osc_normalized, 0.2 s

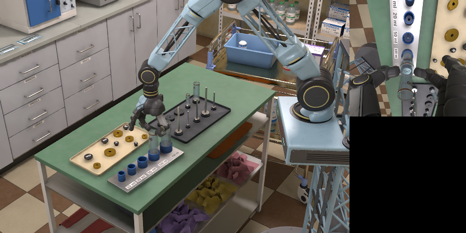R 680 -48 151, -1 1 -100, 80 -60 -1, 31, tips 0 -30 159, 30 95 176, 0 24 160, -30 95 176. Camera 464 1643 1300, 6 -84 -53, -100 -7 0

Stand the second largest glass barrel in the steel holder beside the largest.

[-0.001, 0.001, -0.003, 0.000, 0.000, 0.000, 0.78, 0.000, -0.031, 0.018, 0.000, 0.000, 0.000, 0.000, 0.055, 0.031, 0.000, 0.000, 0.000]
